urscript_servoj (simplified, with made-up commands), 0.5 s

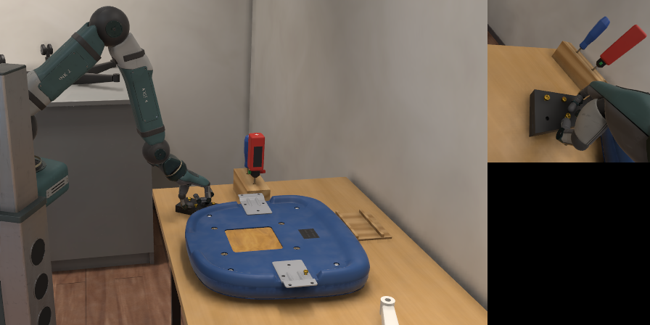R joints 53 41 127 -28 0, 366 -378 18, 4 -4 -100, 60 -80 6, 8, tips 18 31 106, 18 64 108, 7 43 74. Torso joints 560. Base. Camera -1284 -861 787, 92 19 -34, 21 -98 3
servoj([0.9218, 0.7076, 2.2187, -0.4864, 0.0041])
rq_move(234)
set_thumb([0.018, 0.031, 0.106])
set_index([0.018, 0.064, 0.108])
set_middle([0.007, 0.043, 0.074])
set_torso([0.560])
set_base([0.000, 0.000, 0.0000])

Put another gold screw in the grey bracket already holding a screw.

servoj([0.9220, 0.7115, 2.2170, -0.4881, 0.0037])
rq_move(255)
set_thumb([0.018, 0.036, 0.106])
set_index([0.019, 0.054, 0.108])
